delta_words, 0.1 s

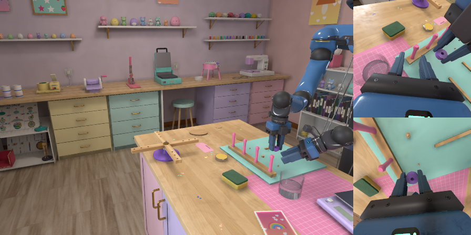R 447 483 972, 0 100 0, 98 0 21, 29. L 450 485 880, -77 57 30, 36 -1 93, 40. Base. Camera 594, 0 33 95, 100 1 0

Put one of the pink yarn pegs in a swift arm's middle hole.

R left 7 up 14 away 4 ccw 12 close 29 L right 11 down 19 away 8 ccw 6 B500500500
